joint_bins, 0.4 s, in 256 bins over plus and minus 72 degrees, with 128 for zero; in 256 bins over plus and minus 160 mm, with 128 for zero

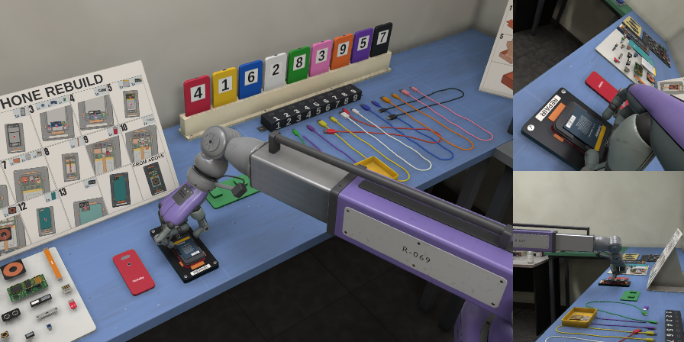R joints 23 86 156 36 -78 -78, 687 -157 25, -3 0 -100, 65 76 -2, 24, tips 16 18 106, 16 78 105, 7 36 86, -8 31 77, -18 31 68. Torso joints 592. Base. Camera 363 553 851, 18 -75 -63, -96 -26 3

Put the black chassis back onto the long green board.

128 128 130 129 128 127 19 129 137 126 129 119 128 128 128 128 128 128 128 128 128 128 128 128 128 128
